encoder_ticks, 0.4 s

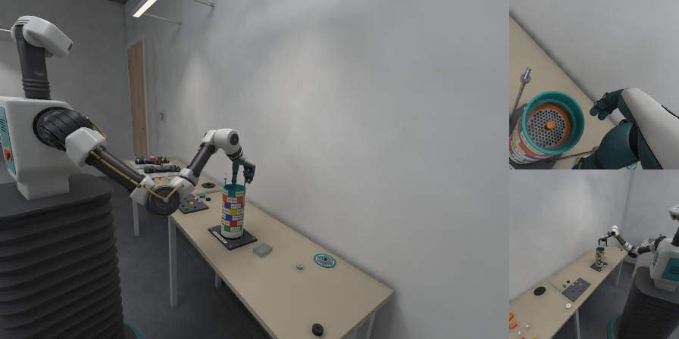R joints 34 34 101 32 -96 8, 540 -402 281, 1 -1 -100, 100 -4 1, 72, tips 15 2 127, 23 88 125, 6 90 125, -10 40 66, -22 39 59. Torso joints 405. Base. Camera -222 -1039 609, 77 58 -26, 61 -79 7
2435,2430,3203,2413,958,2134,72,15,2,127,23,88,125,6,90,125,-10,40,66,-22,39,59,405,0,0,2048

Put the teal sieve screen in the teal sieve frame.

2429,2462,3200,2429,966,2157,46,15,12,125,24,70,126,6,71,125,-10,40,66,-22,39,60,405,0,0,2048
